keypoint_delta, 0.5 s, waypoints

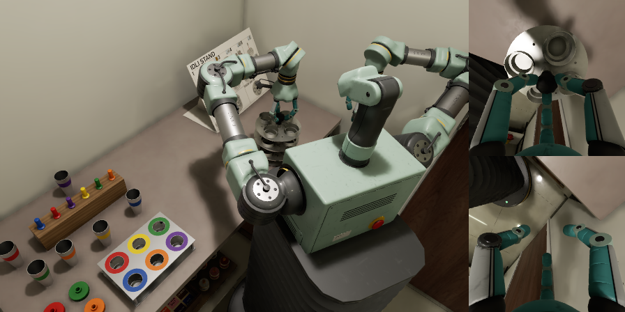R 472 754 963, 0 100 -1, 52 0 85, 61, tips 0 -39 147, 33 19 147, -33 19 147. L 199 784 969, 0 100 0, -28 0 96, 29, tips 0 23 146, 19 -13 146, -19 -11 146. Base. Camera 969, 3 72 70, 100 -4 0

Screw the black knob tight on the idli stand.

R500500500497500497502500504t500500500i500500500m500500500 L499499501543500472458501529t500489495i486510493m515509493 B500500500
